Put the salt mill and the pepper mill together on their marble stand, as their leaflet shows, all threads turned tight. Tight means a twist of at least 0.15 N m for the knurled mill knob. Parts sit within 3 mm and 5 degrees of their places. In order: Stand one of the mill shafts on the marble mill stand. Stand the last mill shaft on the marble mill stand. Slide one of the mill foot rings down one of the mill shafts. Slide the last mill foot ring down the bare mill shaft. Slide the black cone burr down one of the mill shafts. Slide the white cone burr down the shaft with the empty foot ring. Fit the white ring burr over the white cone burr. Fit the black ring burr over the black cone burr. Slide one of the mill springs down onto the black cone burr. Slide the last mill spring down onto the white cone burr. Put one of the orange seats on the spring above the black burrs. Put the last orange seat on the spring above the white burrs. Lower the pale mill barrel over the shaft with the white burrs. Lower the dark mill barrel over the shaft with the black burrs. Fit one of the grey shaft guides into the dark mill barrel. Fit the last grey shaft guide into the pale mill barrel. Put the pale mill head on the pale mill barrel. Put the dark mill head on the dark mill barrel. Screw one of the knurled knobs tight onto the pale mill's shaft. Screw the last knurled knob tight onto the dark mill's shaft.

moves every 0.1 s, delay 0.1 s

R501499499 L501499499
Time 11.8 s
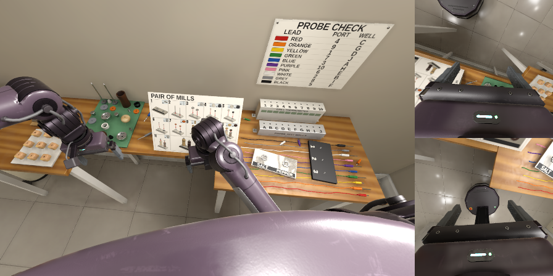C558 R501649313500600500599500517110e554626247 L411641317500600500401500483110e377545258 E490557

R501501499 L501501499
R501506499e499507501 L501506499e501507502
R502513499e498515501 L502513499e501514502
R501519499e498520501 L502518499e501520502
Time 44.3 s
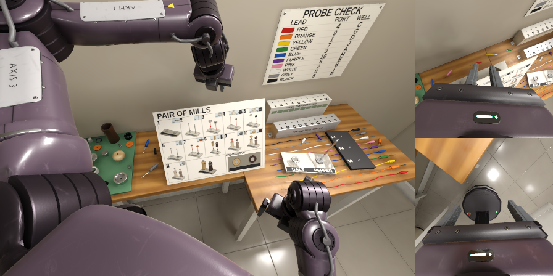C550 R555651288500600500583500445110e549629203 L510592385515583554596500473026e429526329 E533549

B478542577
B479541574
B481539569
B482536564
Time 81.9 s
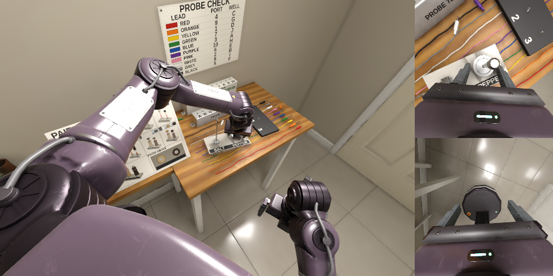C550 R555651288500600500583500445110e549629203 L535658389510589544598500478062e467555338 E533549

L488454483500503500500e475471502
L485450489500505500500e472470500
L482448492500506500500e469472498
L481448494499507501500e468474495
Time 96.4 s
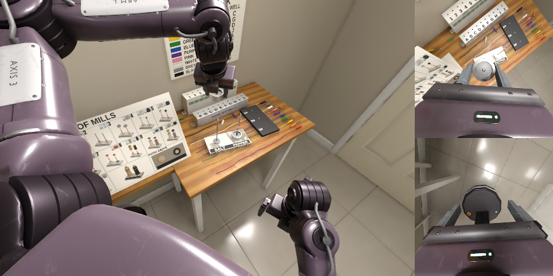C550 R556651288500600500583500445110e549629204 L508592376510589544598500479051e431525329 E533549

L502512499500498500500e506499502
L504523500500497500500e509502504
L504532500501496500500e511508507
L504539501501495500500e514512509
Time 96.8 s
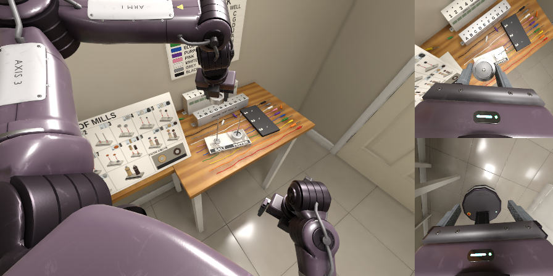C550 R556651288500600500583500445110e549629204 L509600377508589545598500482051e434526331 E533549

L504542501500495500500e516513510
L503538500500496500500
L503530500500496500500
L502521499
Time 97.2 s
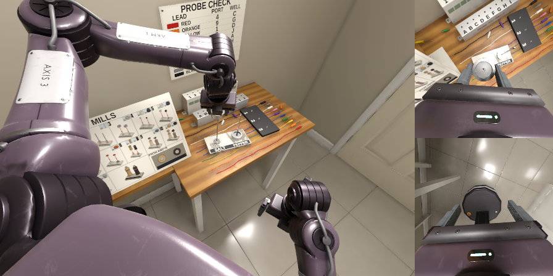C550 R556652288500600500583500445110e549629203 L511618378505589545599500489051e440532334 E533549

L501514499501498500500
L501508499
L501504498
L500501498
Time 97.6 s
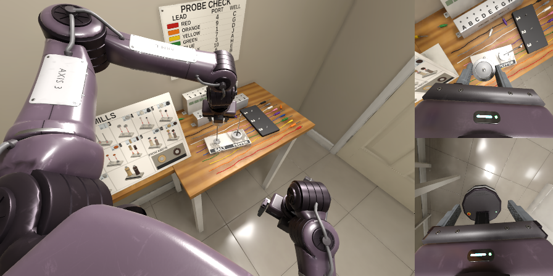C550 R556652288500600500583500445110e549629203 L512624378503589546600500492051e442534336 E533549

hold
hold
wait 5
L500499500
L500499501
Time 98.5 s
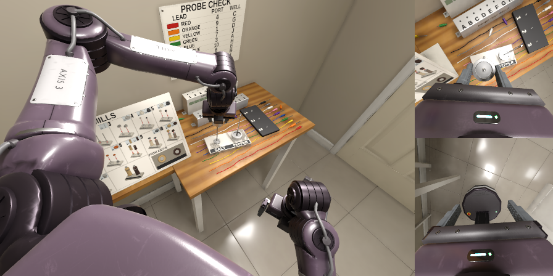C550 R556652288500600500583500445110e549629203 L511624378503589546600500492051e442534336 E533549

L501500502
L501500503
L501500504
L500499504
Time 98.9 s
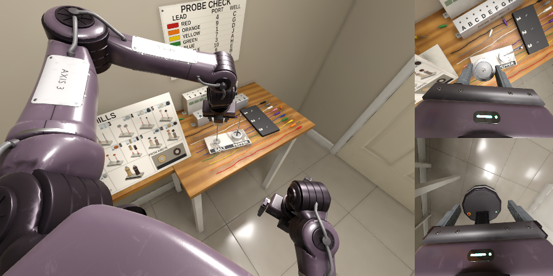C550 R556652288500600500583500445110e549629203 L512625380503589546600500492051e442534336 E533549

L500499503
L500500503
L501500503
L501500504
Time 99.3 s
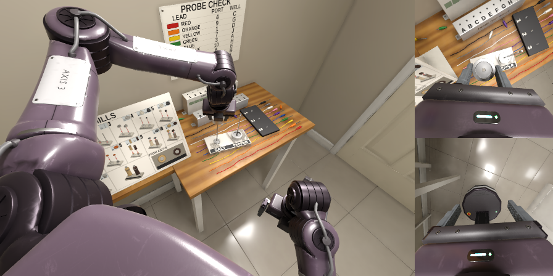C550 R556652288500600500583500445110e549629203 L512625382503589546600500492051e443535336 E533549

L501499504
L500499503
L500500503
L500501504
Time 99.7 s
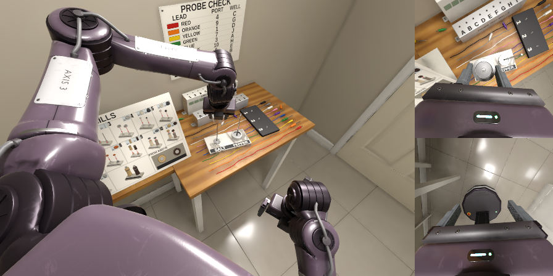C550 R556652288500600500583500445110e549629203 L512625385503589546600500492051e443535336 E533549

L501501503
L501502501
L500503500
L500503499
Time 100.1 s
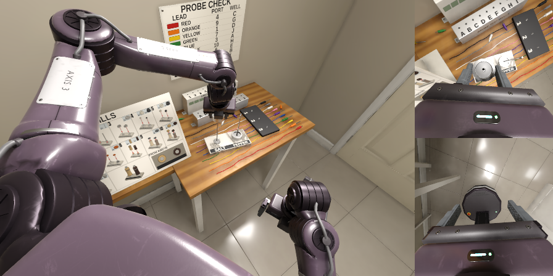C550 R556652288500600500583500445110e549629203 L512627386503589546600500492051e444536336 E533549

L500504499
L500504499
L500504498
L500503498
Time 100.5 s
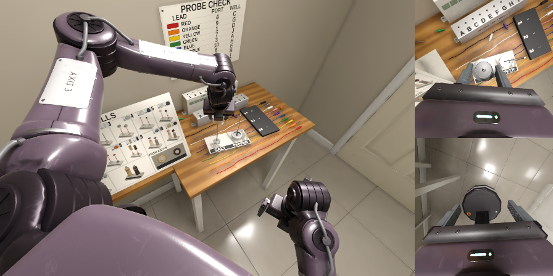C550 R556652288500600500583500445110e549629203 L512629387503589546600500492051e444537337 E533549

L500502498
hold
hold
hold
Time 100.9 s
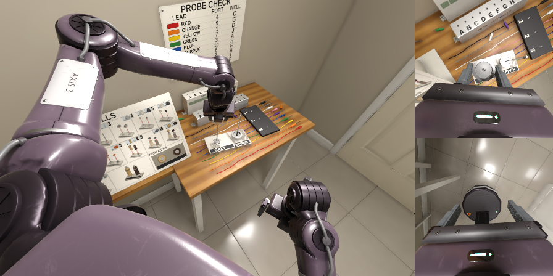C550 R556652288500600500583500445110e549629203 L512630386503589546600500492051e444537337 E533549

L500505499
L500513499e503513503
L500524498
L500533498
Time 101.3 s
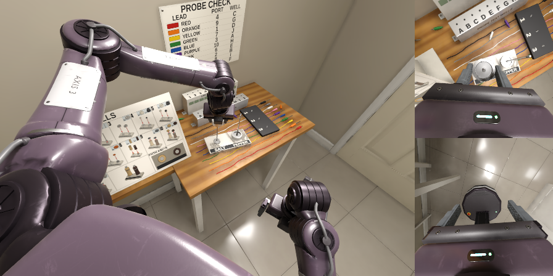C550 R556651288500600500583500445110e549629204 L512636386503589545600500492051e445541338 E533549

L501538499500500499500
L501540498
L501538498
L500534498e507524502
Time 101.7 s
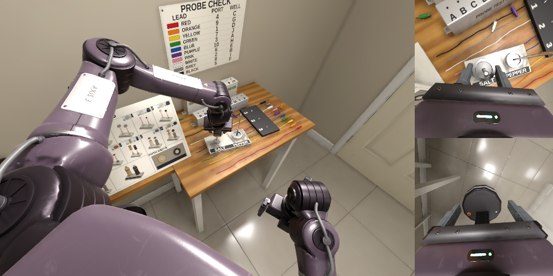C550 R556651288500600500583500445110e549629203 L512654386504589545600500492051e449550339 E533549

L500526498e505520501
L500518498e505514500
L501510499
L500505499500500500510
